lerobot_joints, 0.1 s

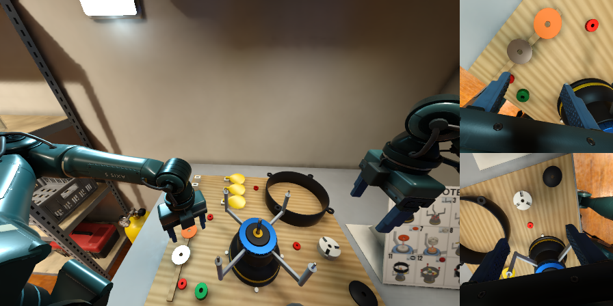R joints 95 45 -79 107 -82 103 139, 431 -181 292, 0 0 -100, -97 -26 0, 82. L joints 94 66 -106 137 -98 80 120, 307 233 151, 0 0 -100, 75 -66 0, 73. Torso joints 431. Base. Camera 113 32 580, 79 30 -54, 35 -94 0
{"right_j1.pos": 95.0, "right_j2.pos": 44.7, "right_j3.pos": -78.8, "right_j4.pos": 107.0, "right_j5.pos": -82.2, "right_j6.pos": 103.0, "right_j7.pos": 138.7, "right_grip.pos": 74, "left_j1.pos": 94.4, "left_j2.pos": 66.4, "left_j3.pos": -106.2, "left_j4.pos": 136.9, "left_j5.pos": -97.8, "left_j6.pos": 80.4, "left_j7.pos": 119.9, "left_grip.pos": 66, "t1.pos": 430.7, "forward.pos": 0.0, "left.pos": 0.0, "turn_left.pos": 0.0}

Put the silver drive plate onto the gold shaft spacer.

{"right_j1.pos": 94.9, "right_j2.pos": 44.7, "right_j3.pos": -78.8, "right_j4.pos": 106.9, "right_j5.pos": -82.3, "right_j6.pos": 103.0, "right_j7.pos": 138.6, "right_grip.pos": 74, "left_j1.pos": 88.1, "left_j2.pos": 72.6, "left_j3.pos": -110.5, "left_j4.pos": 137.6, "left_j5.pos": -107.4, "left_j6.pos": 75.5, "left_j7.pos": 115.2, "left_grip.pos": 69, "t1.pos": 430.8, "forward.pos": 0.2, "left.pos": 0.1, "turn_left.pos": 0.0}
